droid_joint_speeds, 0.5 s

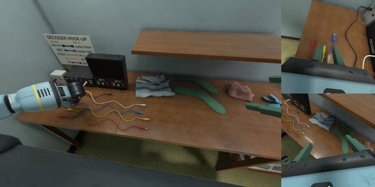R joints 38 69 20 140 -94 80 -6, 407 -308 365, 69 40 -60, 68 -65 34, 110. L joints 90 64 -92 99 -139 99 128, 467 531 70, 4 71 -71, 100 -5 0, 32. Torso joints 449. Base. Head 9 47. Camera 167 12 563, 68 10 -73, 15 -99 0

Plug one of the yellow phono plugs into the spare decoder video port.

[0.00, 0.00, 0.00, 0.00, 0.00, 0.00, 0.00, 0.00, -0.11, -0.06, -0.01, -0.13, 0.00, -0.04, 0.14, 0.71, 0.000, 0.000, 0.000, 0.000, 0.00, 0.00]
